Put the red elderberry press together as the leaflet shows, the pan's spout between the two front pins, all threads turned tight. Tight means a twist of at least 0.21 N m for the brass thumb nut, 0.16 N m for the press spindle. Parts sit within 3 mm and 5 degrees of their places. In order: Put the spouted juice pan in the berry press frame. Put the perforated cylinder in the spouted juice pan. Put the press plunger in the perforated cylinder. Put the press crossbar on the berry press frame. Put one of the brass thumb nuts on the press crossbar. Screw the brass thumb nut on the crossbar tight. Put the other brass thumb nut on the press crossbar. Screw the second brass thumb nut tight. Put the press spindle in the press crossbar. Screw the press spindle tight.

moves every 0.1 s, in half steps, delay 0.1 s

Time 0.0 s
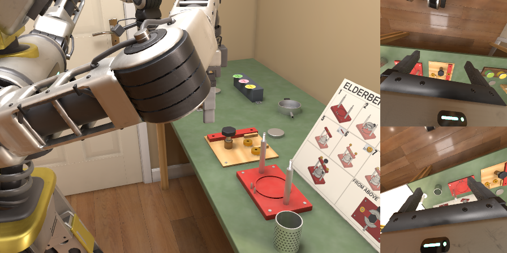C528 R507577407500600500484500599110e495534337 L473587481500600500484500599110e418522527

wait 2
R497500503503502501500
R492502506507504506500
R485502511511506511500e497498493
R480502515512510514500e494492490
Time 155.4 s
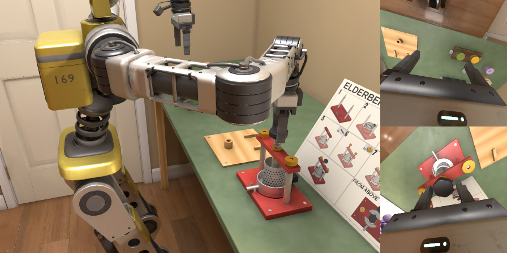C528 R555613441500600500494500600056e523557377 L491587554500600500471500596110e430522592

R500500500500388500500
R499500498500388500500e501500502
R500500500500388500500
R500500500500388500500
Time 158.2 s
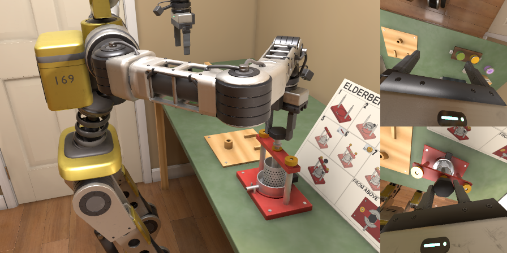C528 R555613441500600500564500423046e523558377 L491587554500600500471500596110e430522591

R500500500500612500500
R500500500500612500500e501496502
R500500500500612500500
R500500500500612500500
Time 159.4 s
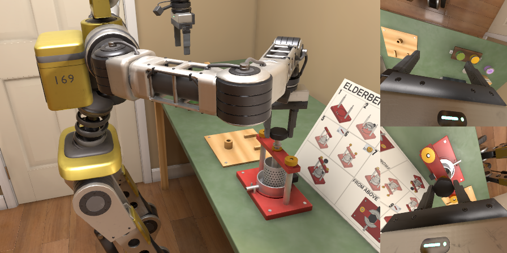C528 R555613441500600499400500509046e523557377 L491587554500600500471500596110e430522592

R501500502501612497500
R501500502499612498500e500496500
R501500502499612498500
R501500502499612498500
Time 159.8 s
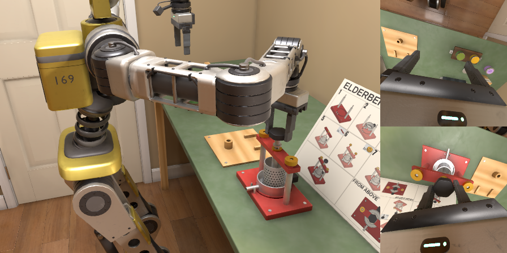C528 R555613441500600500447500585046e523557377 L491587554500600500471500596110e430522591

R501500502499614498500
R501500502499614498500e501494502
R501500502500612500500
R501500502500612500500
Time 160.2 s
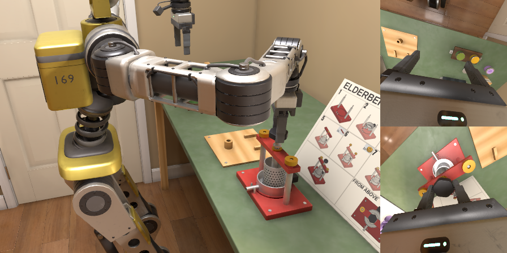C528 R555613441500600500527500596046e523557377 L491587554500600500471500596110e430522591

R501500502500612500500
R500500500500612500500e502496504
R500500500500612500500
R500500500500612500500
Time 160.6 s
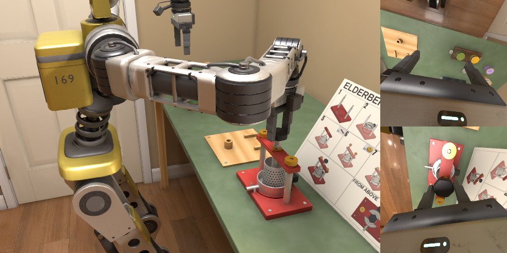C528 R555613441500600500584500554046e523557377 L491587554500600500471500596110e430522591

R500500500500604500500
R500500500500566500500
R500500500500526500500
hold
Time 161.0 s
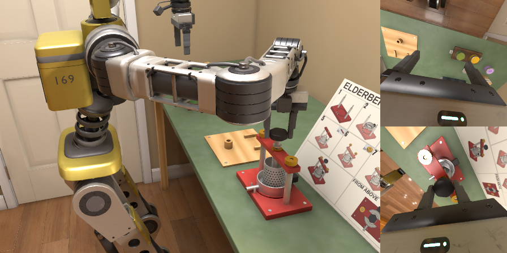C528 R555613441500600500599500489046e523557377 L491587554500600500471500596110e430522591

hold
R500500500500500500510
hold
hold
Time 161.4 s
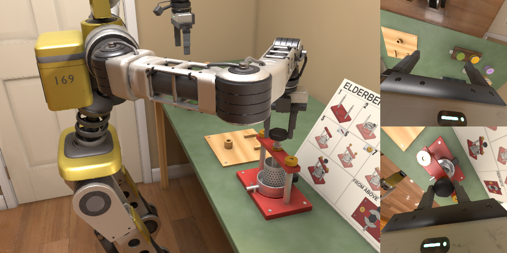C528 R555613441500600500599500487056e523557377 L491587554500600500471500596110e430522591

hold
R500500500500492500500
R500500500500454500500e501496502
R500500500500412500500
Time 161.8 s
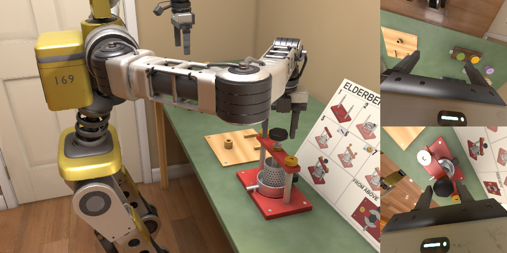C528 R555613441500600500600500492056e523557377 L491587554500600500471500596110e430522591

R500500500500392500500
R500500500498388501500e500496500
R500500500500388500500
R501500502500388500500
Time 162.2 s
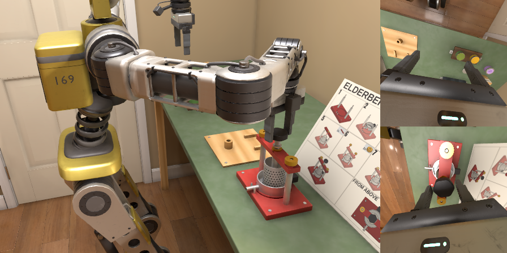C528 R555613441500600500576500565056e523557377 L491587554500600500471500596110e430522591

R500502500500388500500
R500500500500388500500e501496502
R500498500500388500500
R500498500500388500500
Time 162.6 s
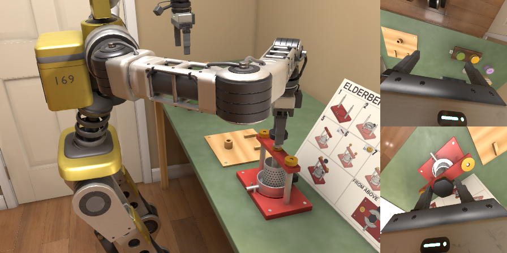C528 R555613441500600500504500600056e523557377 L491587554500600500471500596110e430522591

R499502498498388501500
R500500500498388501500
R500500500500388500500e501498502
R500500500500388500500
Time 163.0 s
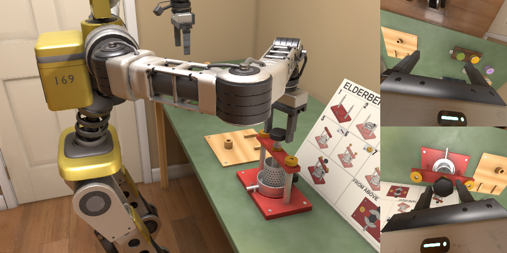C528 R555613441500600500430500571056e523557377 L491587554500600500471500596110e430522591

R500500500500388500500
R500502500500388500500
R500500500500388500500e501500502
R500500500500388500500
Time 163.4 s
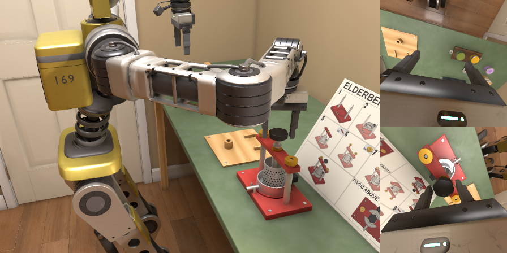C528 R555614441500600500400500497056e523558377 L491587554500600500471500596110e430522591

R500500500500388500500
R500500500498388501500e500496500
R500498500500388500500
R500498500500388500500
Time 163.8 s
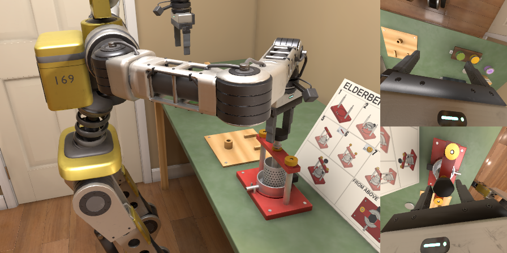C528 R555613441500600500434500425056e523558377 L491587554500600500471500596110e430522591

R499502498500388500500
R500502500500388500500e501498502
R500500500500388500500
R500498500500388500500
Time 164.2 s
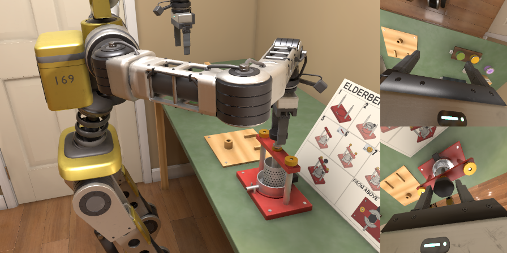C528 R555614441500600500511500401056e523558377 L491587554500600500471500596110e430522591

R500500500500388500500
R500500500500396500500e501500502
R500500500500434500500
R500500500500474500500
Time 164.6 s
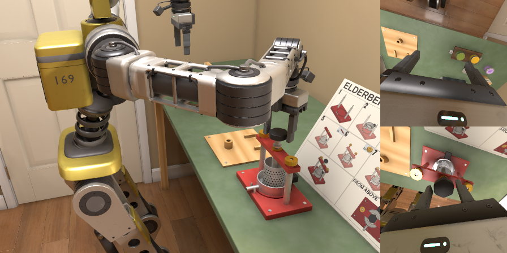C528 R555613441500600500578500438056e523558377 L491587554500600500471500596110e430522591

hold
R500500500500500500485
hold
hold
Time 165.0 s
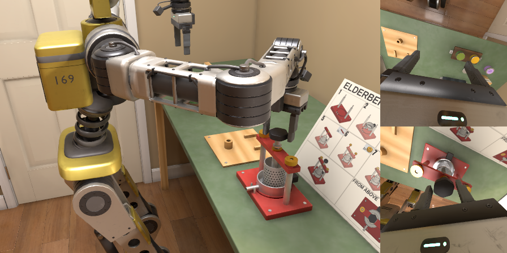C528 R555613441500600500580500440046e523558377 L491587554500600500471500596110e430522591

hold
R500500500500508500500
R500500500500546500495
R500500500500588500500
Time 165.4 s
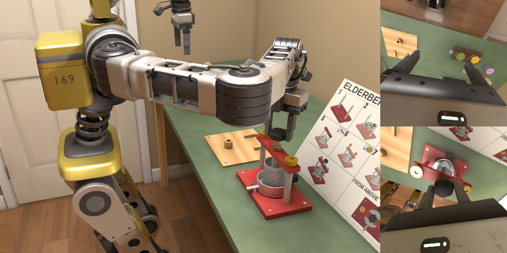C528 R555613441500600500576500435046e523558377 L491587554500600500471500596110e430522591

R500500500500608500500e501496502
R500500500500612500500
R500500500500612500500
R500500500500612500500e501498502
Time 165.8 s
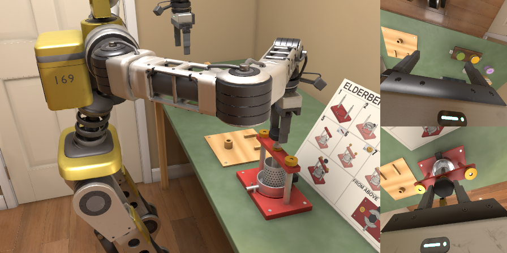C528 R555614441500600500498500400046e523558377 L491587554500600500471500596110e430522591

R500500500500612500500
R501500502500612500500
R501500502500612500500e501496502
R501500502499612498500
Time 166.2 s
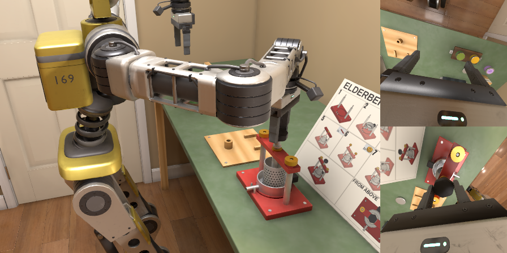C528 R555614441500600500433500426046e523558377 L491587554500600500471500596110e430522592

R501500502499612498500
R501500502500612500500
R501500502502612499500e501498502
R501500502502612499500
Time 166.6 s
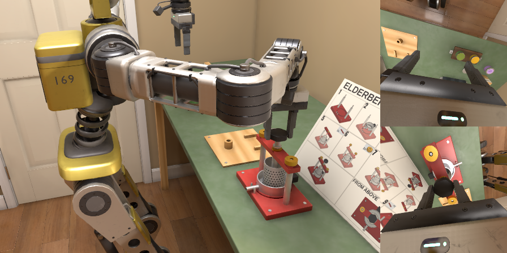C528 R555614441500600499400500499046e523558377 L491587554500600500471500596110e430522591

R501500502502612499500
R501500502499612498500e500500500
R501500502499612498500
R501500502499612498500
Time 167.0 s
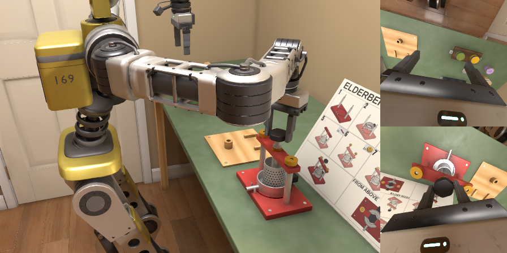C528 R555614441500600499431500572046e523558377 L491587554500600500471500596110e430522592

R501500502499612498500e501494502
R501500502499614498500
R501500502499614498500
R501500502499612498500
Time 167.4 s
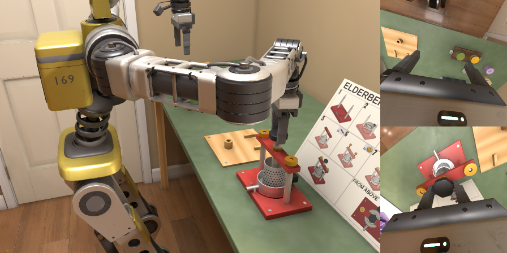C528 R555614441500600500517500599046e523557377 L491587554500600500471500596110e430522591

R501500502500612500500e500496500
R501500502500612500500
R500500500500612500500
R500500500499612498500
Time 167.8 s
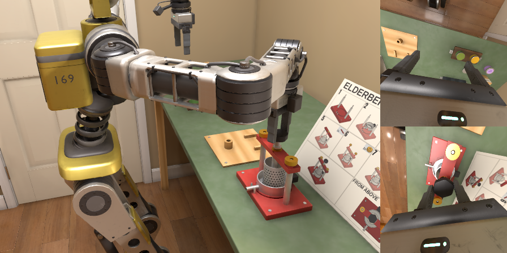C528 R555614441500600500578500563046e523557377 L491587554500600500471500596110e430522591

R500500500499612498500e501498502
R500500500500604500500
R500500500502566499500
R500500500500526500500
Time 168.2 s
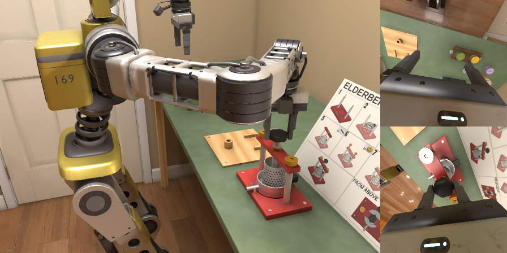C528 R555614441500600500600500492046e523557377 L491587554500600500471500596110e430522592

hold
hold
R500500500500500500510
hold
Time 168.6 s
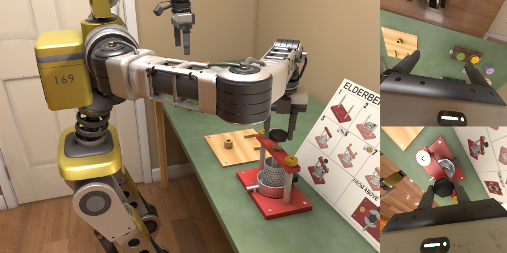C528 R555614441500600500599500487046e523557377 L491587554500600500471500596110e430522592

hold
hold
R500500500500492500500
R500500500500456500500
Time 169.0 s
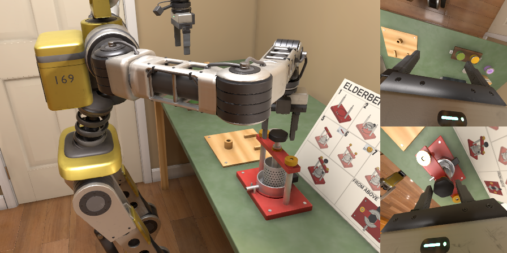C528 R555614441500600500599500487056e523557377 L491587554500600500471500596110e430522592

R500500500500418500500e501498502
R500500500500398500500
R500500500500394500500
R500500500500394500500e501500502
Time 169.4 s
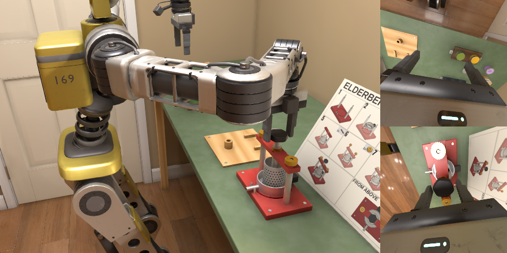C528 R555614441500600500589500545056e523557377 L491587554500600500471500596110e430522591

R500500500500394500500
R500500500500394500500
R500500500500394500500e501500502
R500502500500394500500
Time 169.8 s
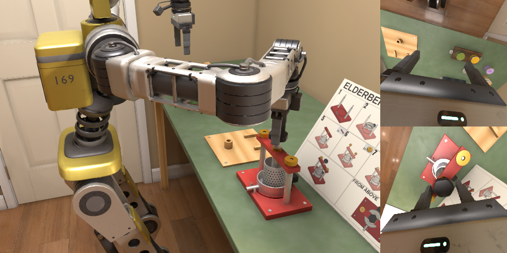C528 R555614441500600500523500597056e523557377 L491587554500600500471500596110e430522591

R500500500500394500500
R500500500498394501500e500496500
R500500500498394501500
R500500500500394500500
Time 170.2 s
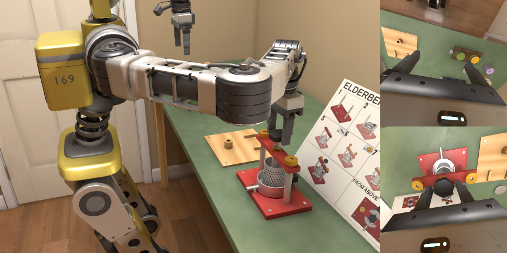C528 R555614441500600499456501590056e523557377 L491587554500600500471500596110e430522591

R500500500501396502500
R500500500500396500500
R500500500500394500500e501498502
R500500500500394500500
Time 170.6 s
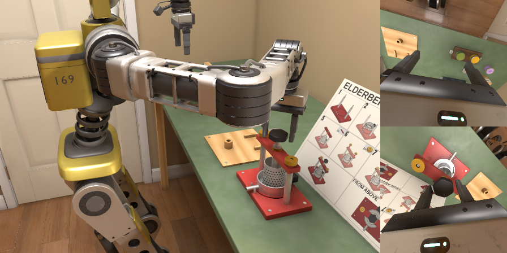C528 R555614441500600500406500534056e523558377 L491587554500600500471500596110e430522591

R500500500500394500500
R500500500500394500500e501500502
R500498500500394500500
R500500500500394500500
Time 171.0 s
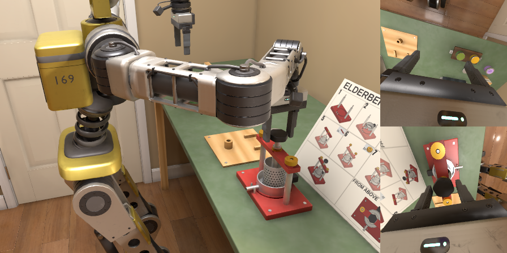C528 R555614441500600500409500458056e523558377 L491587554500600500471500596110e430522591

R500502500500400500500e501498502
R500500500500438500500
R500498500500476500500
R500500500
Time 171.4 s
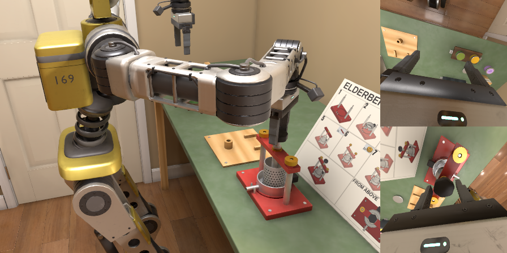C528 R555614441500600500446500416056e523558377 L491587554500600500471500596110e430522591

R500500500500500500485
hold
hold
hold
R500500500500508500494
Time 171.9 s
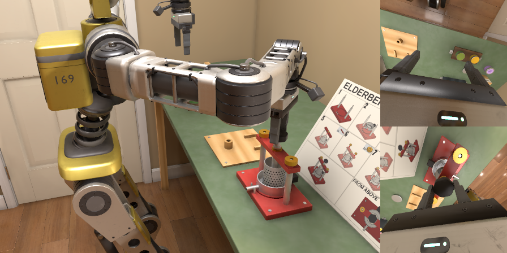C528 R555614441500600500447500415046e523558377 L491587554500600500471500596110e430522591

R501500502500544500500
R501500502500582500500
R500500500500600500500
R500500500500602500500e501498502
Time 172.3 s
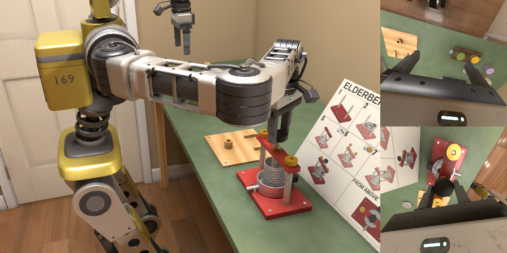C528 R555614441500600500424500435046e523558377 L491587554500600500471500596110e430522591

R500500500499604498500
R500500500499604498500
R501500502500604500500e501496502
R501500502500604500500
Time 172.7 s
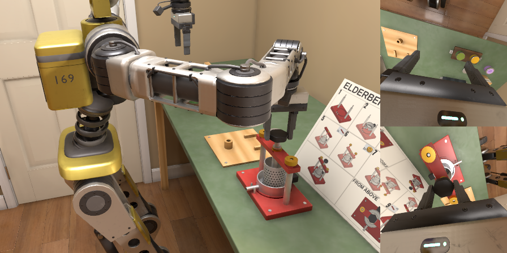C528 R555614441500600500400500505046e523558377 L491587554500600500471500596110e430522592

R500500500499604498500
R500500500499604498500
R500500500499604498500e500498500
R500502500499604498500
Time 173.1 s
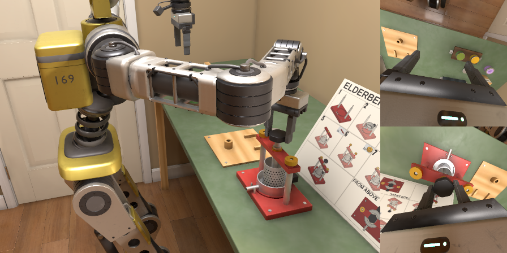C528 R555615441500600500431500573046e523558377 L491587554500600500471500596110e430522591

R500500500499604498500
R500500500499604498500e500496500 Le499500498
R500500500500604500500
R501500502500604500500
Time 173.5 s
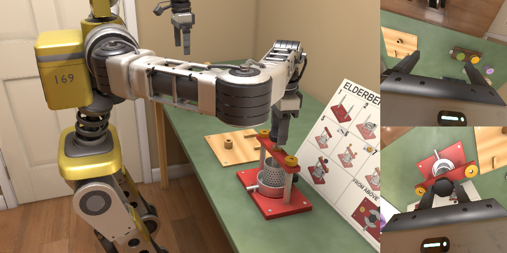C528 R555615441500600500501500600046e523558376 L491587554500600500471500596110e430522591

R501500502500604500500
R501500502500604500500e501496502
R500500500500604500500
R500500500500600500500
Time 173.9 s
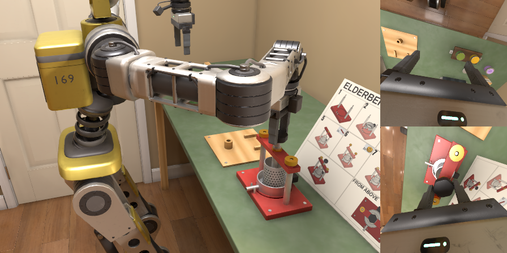C528 R555615441500600500570500572046e523557377 L491587554500600500471500596110e430522591

R501500502500590500500
R501500502500578500500
R501500502500562500500e501494502
R500500500500548500504
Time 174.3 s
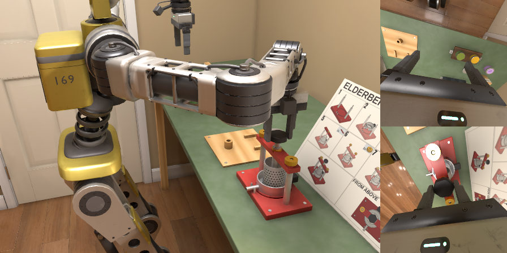C528 R555615441500600500600500510047e523557377 L491587554500600500471500596110e430522591

R500500500500534500500
R501502497500526500500
hold
hold
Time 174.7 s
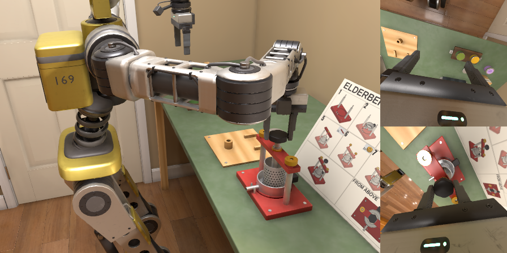C528 R555615441500600500599500490047e523557377 L491587554500600500471500596110e430522591

R500502500
R500502500500502500504
hold
hold
R500502500500502500523
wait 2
